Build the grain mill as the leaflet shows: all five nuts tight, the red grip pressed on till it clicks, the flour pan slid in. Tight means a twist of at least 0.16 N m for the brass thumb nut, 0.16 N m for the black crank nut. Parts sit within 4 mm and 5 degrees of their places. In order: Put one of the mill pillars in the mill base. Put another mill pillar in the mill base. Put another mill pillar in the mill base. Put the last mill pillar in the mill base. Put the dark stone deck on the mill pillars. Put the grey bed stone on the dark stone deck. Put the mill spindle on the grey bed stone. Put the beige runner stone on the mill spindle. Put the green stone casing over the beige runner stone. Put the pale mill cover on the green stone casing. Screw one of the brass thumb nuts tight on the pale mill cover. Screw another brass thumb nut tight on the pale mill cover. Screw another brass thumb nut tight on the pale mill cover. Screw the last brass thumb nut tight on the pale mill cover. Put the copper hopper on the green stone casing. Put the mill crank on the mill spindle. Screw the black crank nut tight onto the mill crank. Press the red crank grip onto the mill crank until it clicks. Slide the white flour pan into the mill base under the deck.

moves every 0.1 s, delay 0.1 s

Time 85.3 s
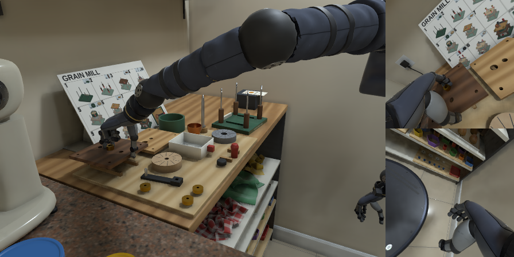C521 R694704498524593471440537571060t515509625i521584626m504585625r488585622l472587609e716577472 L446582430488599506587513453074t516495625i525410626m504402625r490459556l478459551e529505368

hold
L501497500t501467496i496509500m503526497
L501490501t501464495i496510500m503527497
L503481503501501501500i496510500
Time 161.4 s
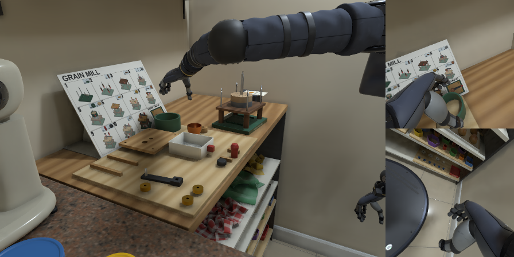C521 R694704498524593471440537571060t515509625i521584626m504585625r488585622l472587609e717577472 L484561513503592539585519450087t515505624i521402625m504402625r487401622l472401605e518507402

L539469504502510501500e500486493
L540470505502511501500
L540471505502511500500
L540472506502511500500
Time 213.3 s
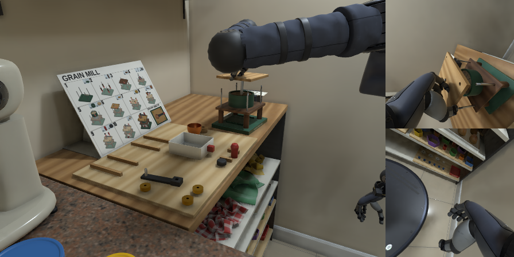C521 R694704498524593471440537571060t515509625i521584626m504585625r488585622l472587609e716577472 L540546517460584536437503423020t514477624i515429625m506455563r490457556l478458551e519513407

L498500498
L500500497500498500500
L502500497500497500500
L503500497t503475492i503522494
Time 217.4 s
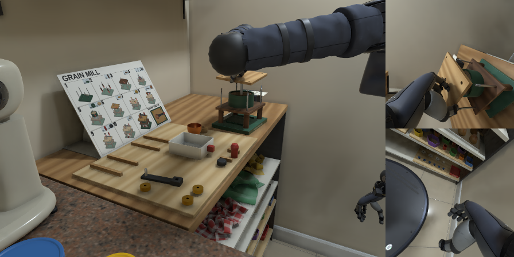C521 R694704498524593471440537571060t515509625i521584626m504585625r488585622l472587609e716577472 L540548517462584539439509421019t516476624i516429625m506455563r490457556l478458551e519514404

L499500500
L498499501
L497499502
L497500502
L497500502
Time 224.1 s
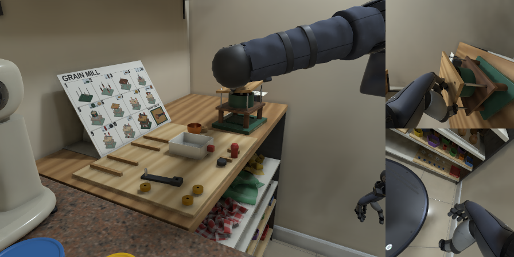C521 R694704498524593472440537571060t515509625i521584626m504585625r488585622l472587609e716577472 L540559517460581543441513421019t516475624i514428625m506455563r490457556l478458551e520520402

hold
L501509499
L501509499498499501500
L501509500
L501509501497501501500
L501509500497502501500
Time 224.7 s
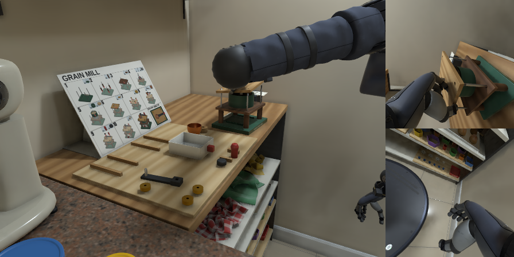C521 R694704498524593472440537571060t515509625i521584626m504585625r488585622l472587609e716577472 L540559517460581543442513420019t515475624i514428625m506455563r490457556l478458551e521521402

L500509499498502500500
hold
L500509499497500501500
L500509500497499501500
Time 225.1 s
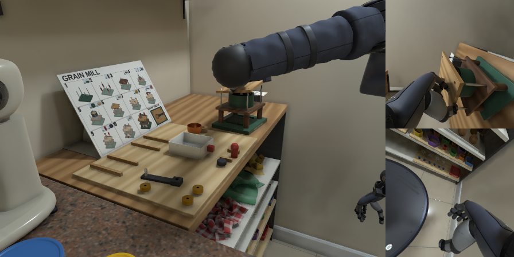C521 R694704498524593472440537571060t515509625i521584626m504585625r488585622l472587609e716577472 L540559516461581543440513421019t516475624i514428625m506455563r490457556l478458551e520520402

hold
hold
L500509500498501501500
hold
hold
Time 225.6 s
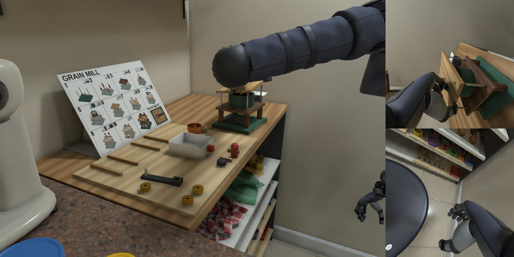C521 R694704498524593472440537571060t515509625i521584626m504585625r488585622l472587609e716577472 L540559517460581543441513421019t516475624i514428625m506455563r490457556l478458551e520520402

hold
L500509500498501501500
L499509500498502501500
L499509499
L500509499497499500500t500478493i505525493
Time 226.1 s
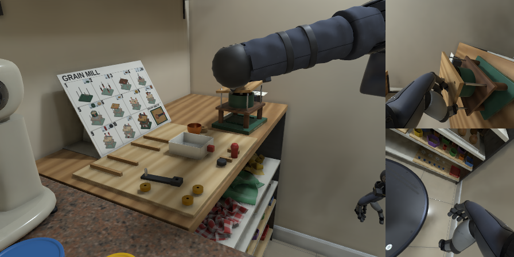C521 R694704498524593472440537571060t515509625i521584626m504585625r488585622l472587609e716577472 L540559517461581544440513421019t516475624i514428625m506455563r490457556l478458551e520520402

L500509500497498500500
L500509500498498501500
L501509501498500501500
hold
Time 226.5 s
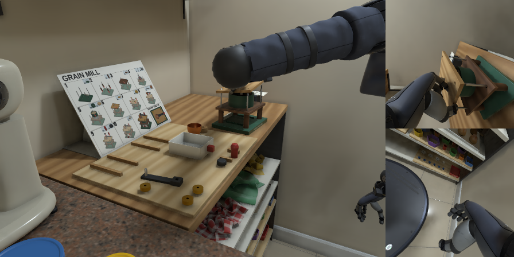C521 R694704498524593472440537571060t515509625i521584626m504585625r488585622l472587609e716577472 L540559517460581543442513420019t515475624i515428625m506455563r490457556l478458551e521521402

L501510500497502501500
L501510499
hold
L501509499498499501500
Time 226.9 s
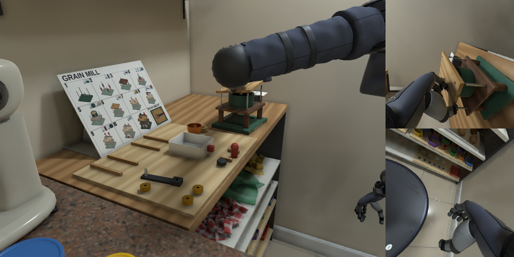C521 R694704498524593472440537571060t515509625i521584626m504585625r488585622l472587609e716577472 L540559517460581543441513421019t515475624i514428625m506455563r490457556l478458551e520520402

L501509499498500501500
L500509500
hold
hold
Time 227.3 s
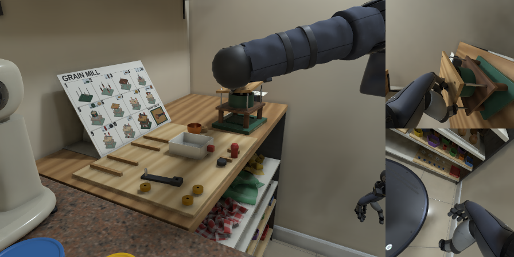C521 R694704498524593472440537571060t515509625i521584626m504585625r488585622l472587609e716577472 L540559517460581543441514420019t515475624i515428625m506455563r490457556l478458551e521521402

hold
L501509499497500501500
L501509500
hold
L501509500498502500500
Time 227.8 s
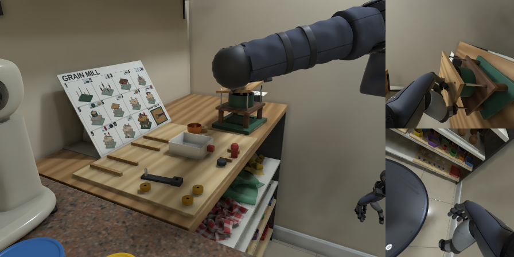C521 R694704498524593472440537571060t515509625i521584626m504585625r488585622l472587609e716577472 L540559517460581543441513420019t515475624i514428625m506455563r490457556l478458551e521521402

L500510499
L500509499497501501500
hold
L500509500497500501500
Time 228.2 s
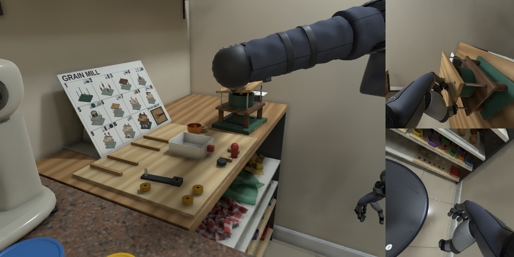C521 R694704498524593472440537571060t515509625i521584626m504585625r488585622l472587609e716577472 L540559517461581543441514421019t515475623i514428625m506455563r490457556l478458551e520520402

hold
hold
L500510500498501501500
hold
hold
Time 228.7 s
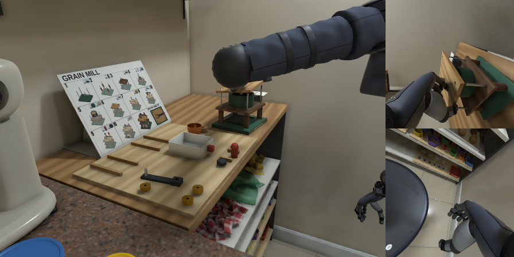C521 R694704498524593472440537571060t515509625i521584626m504585625r488585622l472587609e716577472 L540559517461581543441513421019t515475623i515428625m506455563r490457556l478458551e520520402

L501509500
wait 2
L500509500497502501500t499478493
L499509500498503501500
L499509499498501501500
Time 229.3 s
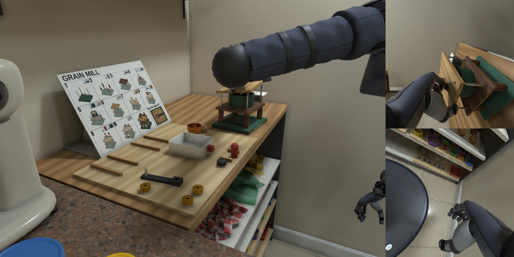C521 R694704498524593472440537571060t515509625i521584626m504585625r488585622l472587609e716577472 L540559517461581543440513421019t516475623i514428625m506455563r490457556l478458551e520520402

L500509498497499501500
L500509499497498501500
L500509501498498501500
L501509501498500501500
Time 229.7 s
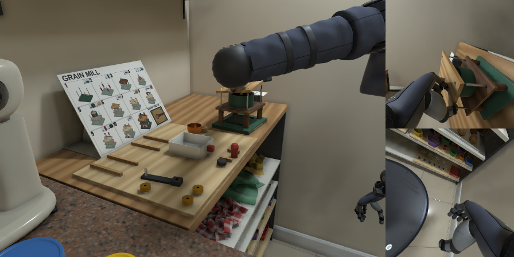C521 R694704498524593472440537571060t515509625i521584626m504585625r488585622l472587609e716577472 L540559517460581543442513420019t515475623i515428625m506455563r490457556l478458551e520520402

L502509501497502501500
L502509500
L501509499498502501500
L501509499498501501500
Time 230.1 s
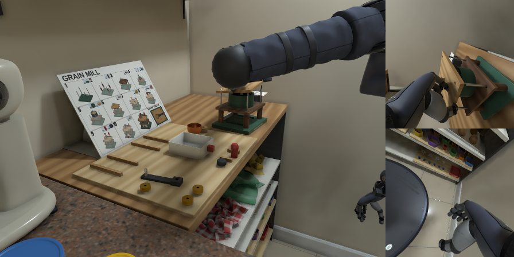C521 R694704498524593472440537571060t515509625i521584626m504585625r488585622l472587609e716577472 L540559517460581543441513420019t515476623i514428625m506455563r490457556l478458551e521521402

L501509499497499501500
hold
L500509500497501501500
hold
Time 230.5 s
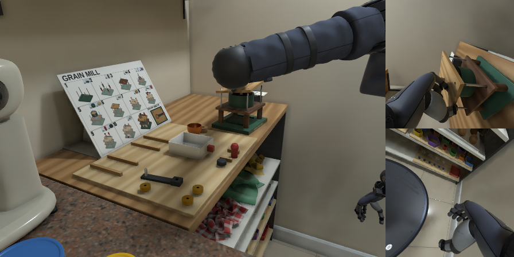C521 R694704498524593472440537571060t515509625i521584626m504585625r488585622l472587609e716577472 L540559517460581543442513420019t515476623i514428625m506455563r490457556l478458551e521521402

hold
L500505500
L500500499e498493502
L500496499
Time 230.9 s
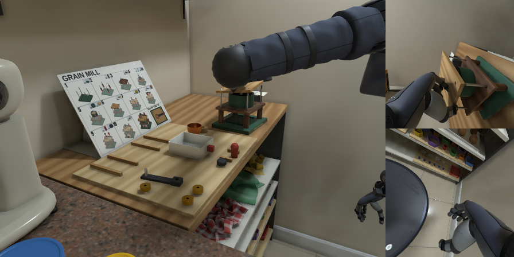C521 R694704498524593472440537571060t515509625i521584626m504585625r488585622l472587609e716577472 L540559517460581542441513420019t515475623i515428625m506455563r490457556l478458551e520520402

L500493499
L500491500500502501500
L500493499501504501500t503479494
L500496499
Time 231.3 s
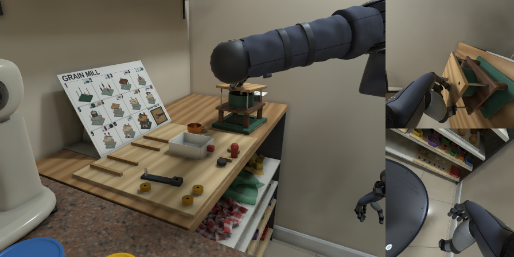C521 R694704498524593471440537571060t515509625i521584626m504585625r488585622l472587609e717577471 L540557516460582541440511420019t513475623i517427626m506455563r490457556l478458551e520518403

hold
hold
L501500498500500499500
L501500497500499499500t504479495i501526492
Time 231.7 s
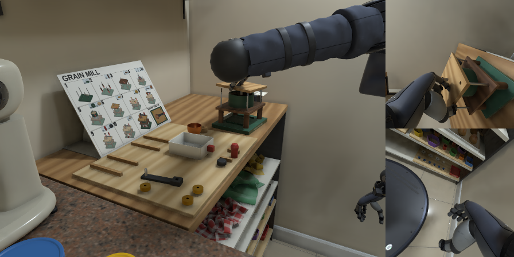C521 R694704498524593471440537571060t515509625i521584626m504585625r488585622l472587609e717577471 L540556516460582542439511422019t513475623i517427626m506455563r490457556l478458551e520517402

L501500497500499499500
L500501498500500498500
L499502499501500496500
L498503500501500495500t504477493
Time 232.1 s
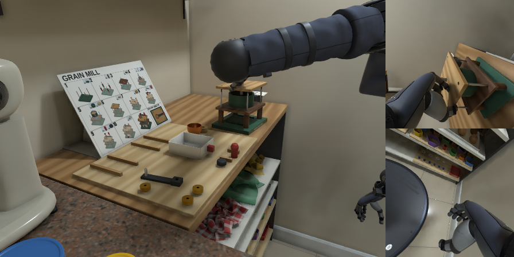C521 R694704498524593471440537571060t515509625i521584626m504585625r488585622l472587609e717577471 L540556516462583541440512421019t514476624i515428625m506455563r490457556l478458551e520517402

L499503500500501495500
L499503500500501496500
L499504500500500497500
L500505500
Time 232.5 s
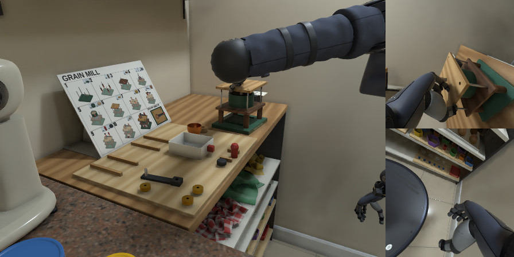C521 R694704498524593471440537571060t515509625i521584626m504585625r488585622l472587609e716577472 L540557516467584542440516421019t514475624i515428625m506455563r490457556l478458551e520517401

hold
hold
L499503500500500498500t506478494
L499502500501500497500
L500502501
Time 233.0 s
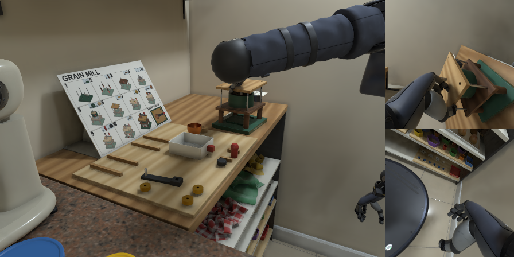C521 R694704498524593472440537571060t515509625i521584626m504585625r488585622l472587609e716577472 L540557516468585542441517421019t513475624i515428625m506455563r490457556l478458551e520517400

hold
L501503501
hold
L501504501
Lt506477493i503524493
L501505501
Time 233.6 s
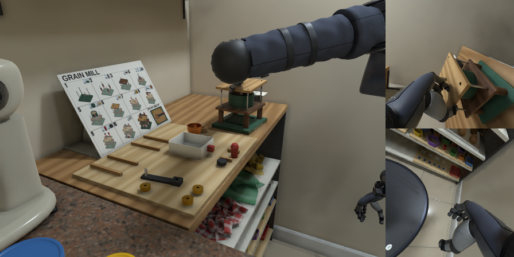C521 R694704498524593472440537571060t515509625i521584626m504585625r488585622l472587609e716577472 L540557516469585543441519421019t514476624i515428625m506455563r490457556l478458551e520517400

hold
hold
L501503501498500501500
L501501501497500502500
L501499502496500502500
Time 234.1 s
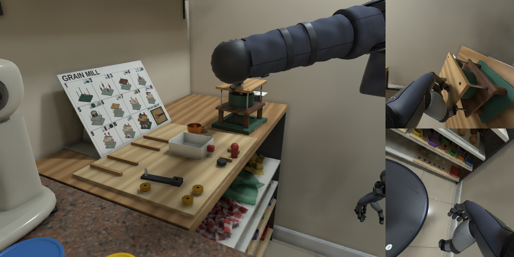C521 R694704498524593472440537571060t515509625i521584626m504585625r488585622l472587609e716577472 L540557516468585542441517421019t514476624i514428625m506455563r490457556l478458551e520517401

L501496502496499502500
L501494501497499502500
L502495501498500502500
hold
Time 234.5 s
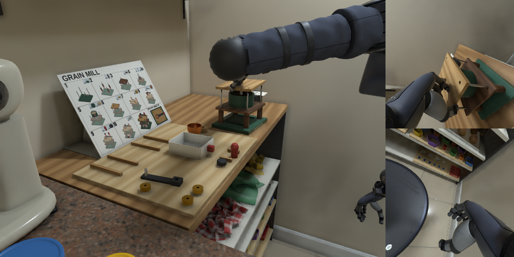C521 R694704498524593471440537571060t515509625i521584626m504585625r488585622l472587609e717577471 L540556516465586537441510420019t516476624i514429625m506455563r490457556l478458551e519516404

L500499500
L499499500500500500500
hold
hold
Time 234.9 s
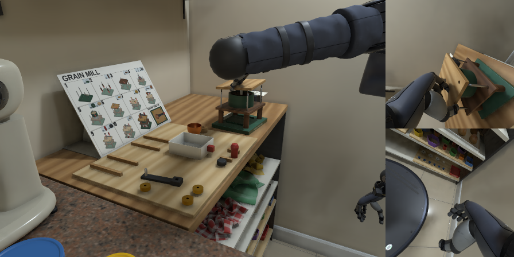C521 R694704498524593471440537571060t515509625i521584626m504585625r488585622l472587609e717577471 L540556516465586536440509420019t517476624i514429625m506455563r490457556l478458551e519516404

L501499500500501501500
L501499500500502502500t501477493
L500500499500503503500
L500500499501503503500
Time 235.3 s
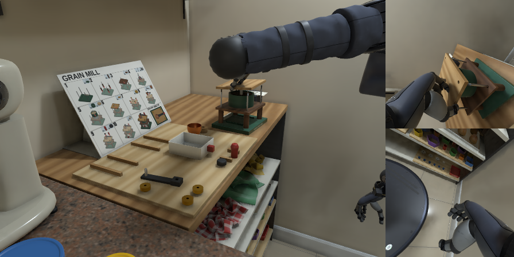C521 R694704498524593471440537571060t515509625i521584626m504585625r488585622l472587609e716577472 L540555516463585537439507421019t517476624i514429625m506455563r490457556l478458551e519516405

L500499500501503503500
L500499500500502502500
L500499500500501501500
hold
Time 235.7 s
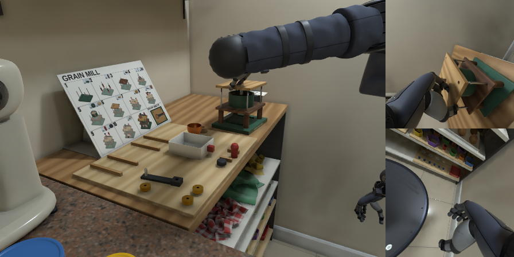C521 R694704498524593471440537571060t515509625i521584626m504585625r488585622l472587609e716577472 L540555516461584538436505424019t516476624i514428625m506455563r490457556l478458551e519515405

hold
L501501499502500501500
L502502499503499501500
L502502499
L500503500501500500500
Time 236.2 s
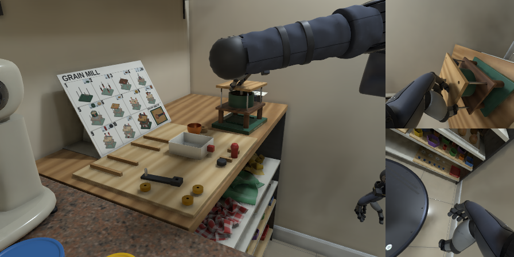C521 R694704498524593471440537571060t515509625i521584626m504585625r488585622l472587609e716577472 L540556516460583540436506424019t516476624i514428625m506455563r490457556l478458551e519516404

L500504500
L500504500
L501503500
L501502500
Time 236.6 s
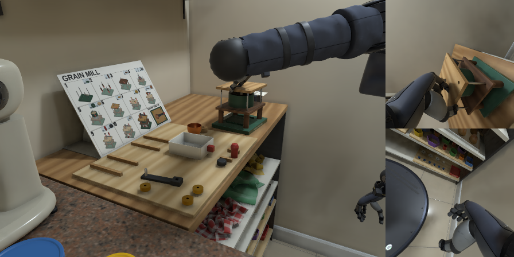C521 R694704498524593471440537571060t515509625i521584626m504585625r488585622l472587609e716577472 L540557516460582540436506424019t516476624i514428625m506455563r490457556l478458551e520517404

L500501500
Lt501477493
hold
hold
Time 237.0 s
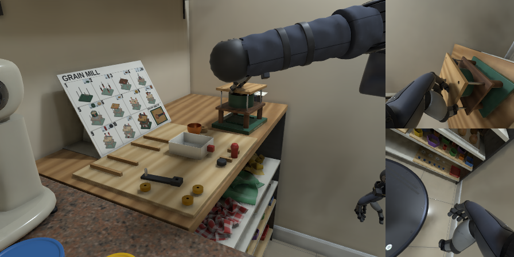C521 R694704498524593471440537571060t515509625i521584626m504585625r488585622l472587609e716577472 L540558516460582540436506424019t516476624i514428625m506455563r490457556l478458551e520517404

L501502499
L501506499
L500508500
L500507500
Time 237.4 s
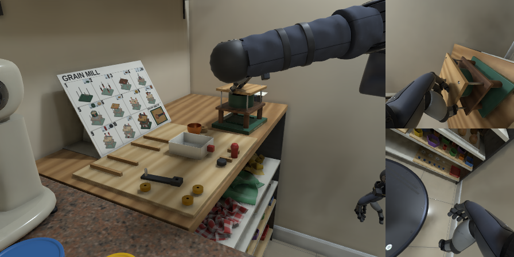C521 R694704498524593471440537571060t515509625i521584626m504585625r488585622l472587609e716577472 L540560516460582540436506424019t515476624i514428625m506455563r490457556l478458551e520518404

hold
hold
hold
hold
L500502500
